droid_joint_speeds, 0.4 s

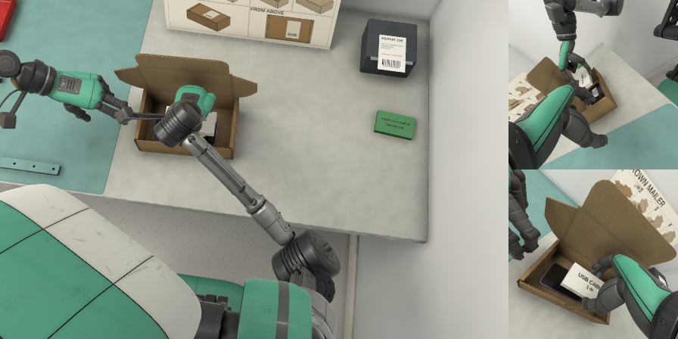R joints 35 13 -49 105 4 -91 49, 480 6 905, 0 0 -100, 100 2 0, 48, tips 15 16 124, 24 79 125, 6 79 125, -10 42 56, -22 42 51. L joints 35 52 -36 92 103 -71 -71, 459 189 902, 4 -21 -98, -5 98 -21, 74, tips 15 -3 125, 23 -91 126, 6 -91 125, -10 -41 66, -22 -39 59. Torso joints 306. Base. Camera 49 -169 1829, 34 2 -94, 14 -99 3

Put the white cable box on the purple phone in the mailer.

[0.07, 0.00, -0.07, -0.04, 0.05, 0.00, 0.05, 0.66, 0.000, 0.000, 0.000, 0.000, 0.000, 0.000, 0.000, 0.000, 0.000, 0.000, 0.000, 0.000, 0.000, 0.000, 0.000, 0.00, 0.00, 0.00, 0.00, 0.00, 0.00, 0.00, 0.23, 0.000, 0.000, 0.000, 0.000, 0.000, 0.000, 0.000, 0.000, 0.000, 0.000, 0.000, 0.000, 0.000, 0.000, 0.000, -0.001, 0.000, 0.000, 0.000]
